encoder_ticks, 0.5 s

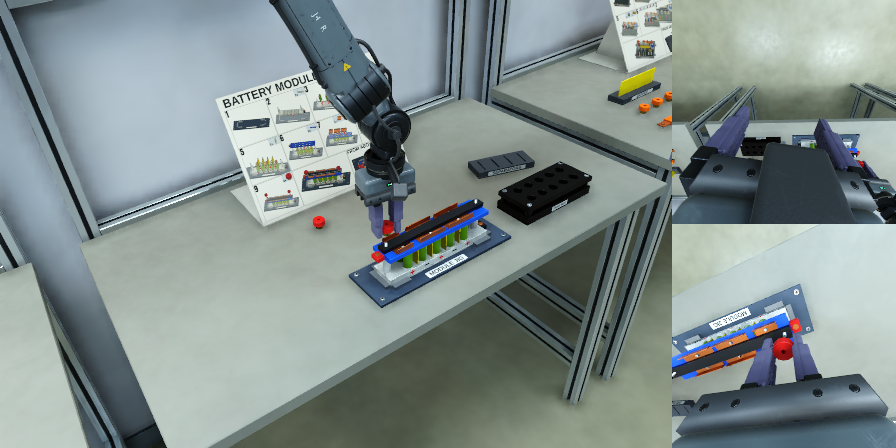R joints -27 92 -62 124 -1 -32 -90, 44 -420 132, -1 0 -100, 2 -100 0, 26. L joints 115 -8 -125 114 -46 9 -152, 319 -39 328, 0 0 -100, 0 -100 0, 94. Torso joints 689. Base. Camera 794 -750 747, -77 24 -59, 35 93 -8
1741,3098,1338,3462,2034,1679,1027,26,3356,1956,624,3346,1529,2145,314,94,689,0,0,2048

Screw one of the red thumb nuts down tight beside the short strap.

1749,3060,1347,3420,2009,1691,1022,1,3356,1956,624,3346,1529,2145,314,94,689,0,0,2048
